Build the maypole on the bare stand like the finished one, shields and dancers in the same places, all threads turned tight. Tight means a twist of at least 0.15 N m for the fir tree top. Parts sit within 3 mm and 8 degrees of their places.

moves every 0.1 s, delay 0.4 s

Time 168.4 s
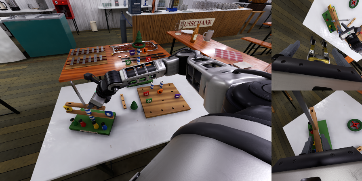C545 R448600327436576508512500599031e553549337 L424528279500600500579500561110e399486213 E462545

R542509533499494488500
R541517531500494489500e517493495
R540524530500494490500
R538528530500494490500
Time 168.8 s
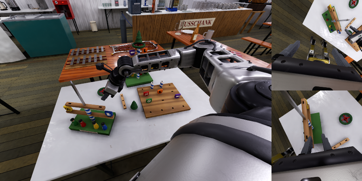C545 R465598339447585503505500600031e566542336 L424528279500600500579500561110e399486213 E462545

R538530529500494490500
R538529528501495490500
R539528528501495490500
R540526529501494490500
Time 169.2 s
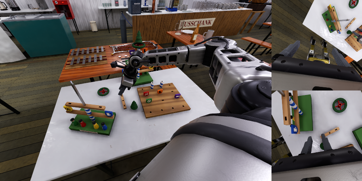C545 R483608353461592498496500600031e571541334 L424528279500600500579500561110e399486213 E462545

R541525529502494490500
R540523528502495490500
R536520525502496491500
R530516521501496493500
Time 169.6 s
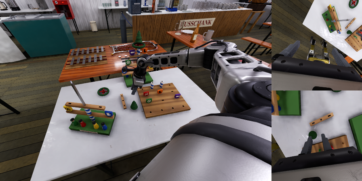C545 R500620366475597496488501599031e572543333 L424528279500600500579500561110e399486213 E462545

R522511515501497495500
R514507510501499496500
R508504506
R504502503500499499500
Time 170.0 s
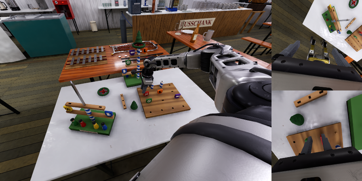C545 R516629377488599497481501598031e571546333 L424528279500600500579500562110e399486213 E462545

hold
R500500501
hold
R500500500
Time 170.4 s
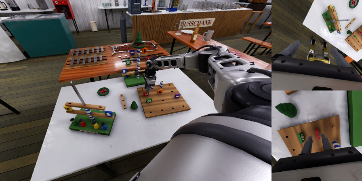C545 R521631380492600497479501598031e570546333 L424528279500600500579500562110e399486213 E462545

hold
hold
R500505500e498498501
R500511500501501500500
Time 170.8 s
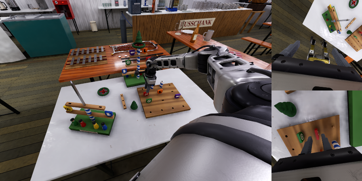C545 R521631380492600497479501598031e570546333 L424528279500600500579500561110e399486213 E462545

R499517500
R500522499
R499518500
R499512500
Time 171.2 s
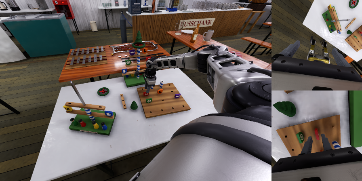C545 R521633380492600498479500598031e569546334 L424528279500600500579500562110e399486213 E462545

R499507500
R500504500
R500502500
hold
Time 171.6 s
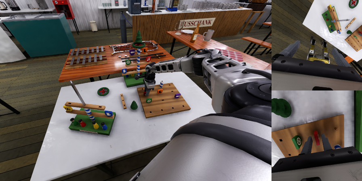C545 R520641380492600498480500598031e566550334 L424528279500600500579500561110e399486213 E462545

hold
R500499500501500500468
hold
hold
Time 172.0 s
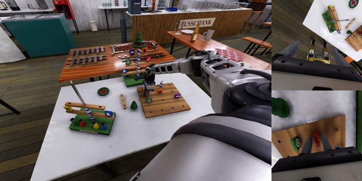C545 R520642380492600498480500598031e565551334 L424528279500600500579500561110e399486213 E462545

hold
hold
hold
R500493500
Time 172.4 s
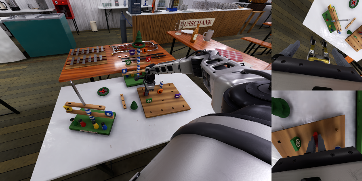C545 R520642380492600499480499598009e566550334 L424528279500600500579500561110e399486213 E462545

R500485500499500500500
R496476498
R490471496
R479472491500502500500
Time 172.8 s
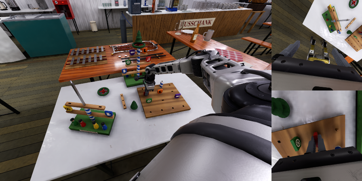C545 R520641380492600499480499598009e566550334 L424528279500600500579500561110e399486213 E462545

R468476486500503499500
R460477483
R456477482500502499500
R456477481500503499500
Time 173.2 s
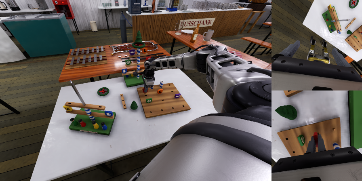C545 R515629378492600499481500598009e568545334 L424528279500600500579500562110e399486213 E462545

R455476481500503499500
R455476482500502499500e469492507
R455477481500502499500e466491506
R455477482500502499500e465491504
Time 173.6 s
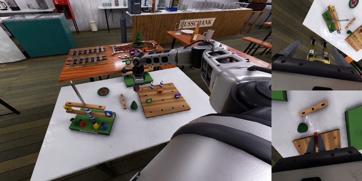C545 R497619370494600499485500599009e560543337 L424528279500600500579500561110e399486213 E462545

R455476483500502500500
R455475483
R455476483
R454476484500500501500
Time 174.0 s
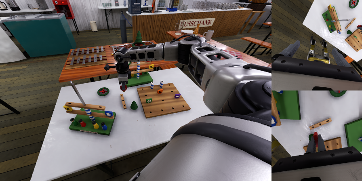C545 R477609361495600499488500599009e546539339 L424528279500600500579500561110e399486213 E462545

R453475486500500502500
R453475486500500502500
R453475487500499502500
R453476487500498503500
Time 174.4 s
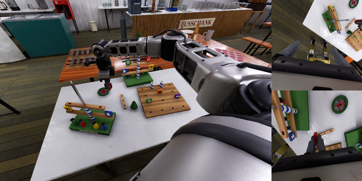C545 R456598354495600499489500599009e529536338 L424528279500600500579500562110e399486213 E462545

R453477486500499503500
R455483483500501503500
R459490479500504503500
R469502475500507502500
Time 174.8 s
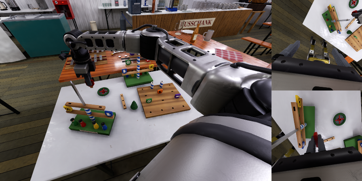C545 R435587348492600499488500599009e510531332 L424528279500600500579500562110e399486213 E462545

R480513472500510500500
R492521473500512499500
R499524475500512499500
R503521482500509499500
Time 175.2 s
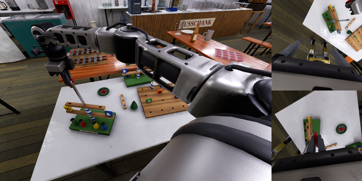C545 R418583339488599499493501600009e494530321 L424528279500600500579500561110e399486213 E462545

R504514488500506499500
R503508493
R501504497500502499500
R500501499
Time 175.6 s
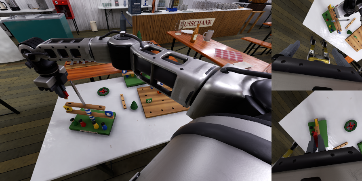C545 R416592328490599501510500599009e493534320 L424528279500600500579500561110e399486213 E462545

R500500499500500500500
hold
hold
hold
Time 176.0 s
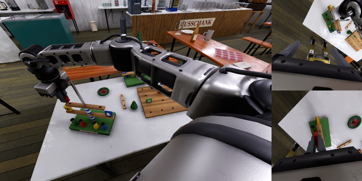C545 R417594326491600501514500599009e493535321 L424528279500600500579500562110e399486213 E462545

R497504504
R496508509500500499500
R496510510
R496510508500500499500
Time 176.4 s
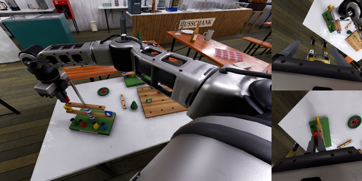C545 R417594326491600501514500599009e494535321 L424528279500600500579500562110e399486213 E462545

R497509505
R499507502
R500506501500500500500
R500507500
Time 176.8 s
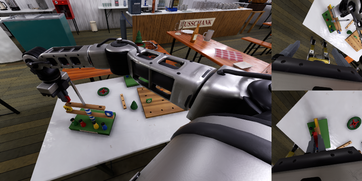C545 R415598330492600501514500599009e490537317 L424528279500600500579500562110e399486213 E462545

R499506500500500499500
R499504500
hold
R500501500
